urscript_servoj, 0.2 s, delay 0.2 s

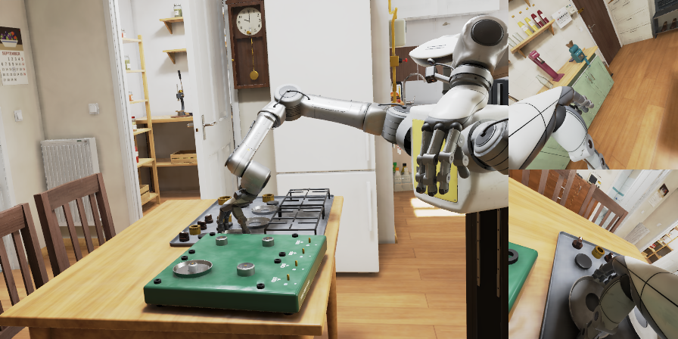R joints 97 60 -116 93 -113 69 -62, 652 -356 21, 1 -2 -100, 55 -84 2, 100, tips 9 -7 134, 25 108 136, 7 111 135, -12 110 131. L joints 40 129 -32 121 95 -62 58, 472 569 352, 0 -1 -100, -85 -53 1, 104, tips 9 10 133, 25 -112 135, 6 -113 135, -11 -113 131. Torso joints 588. Base. Camera 960 1299 539, -23 -96 -18, -97 25 -8
servoj([1.6964, 1.0533, -2.0169, 1.6213, -1.9710, 1.2122, -1.0861]) # right
rq_move(8) # right
set_thumb([0.009, -0.007, 0.134]) # right
set_index([0.025, 0.108, 0.136]) # right
set_middle([0.007, 0.111, 0.135]) # right
set_ring([-0.012, 0.110, 0.131]) # right
servoj([0.6917, 2.2565, -0.5540, 2.1123, 1.6628, -1.0754, 1.0174]) # left
rq_move(0) # left
set_thumb([0.009, 0.010, 0.133]) # left
set_index([0.025, -0.112, 0.135]) # left
set_middle([0.006, -0.113, 0.135]) # left
set_ring([-0.011, -0.113, 0.131]) # left
set_torso([0.588])
set_base([0.000, 0.000, 0.0000])

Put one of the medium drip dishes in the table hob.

servoj([1.7218, 1.0702, -2.0103, 1.6331, -1.9559, 1.2305, -1.1059]) # right
rq_move(45) # right
set_thumb([0.009, 0.018, 0.136]) # right
set_index([0.024, 0.095, 0.138]) # right
set_middle([0.007, 0.102, 0.136]) # right
set_ring([-0.012, 0.107, 0.132]) # right
servoj([0.6922, 2.2571, -0.5550, 2.1123, 1.6629, -1.0746, 1.0170]) # left
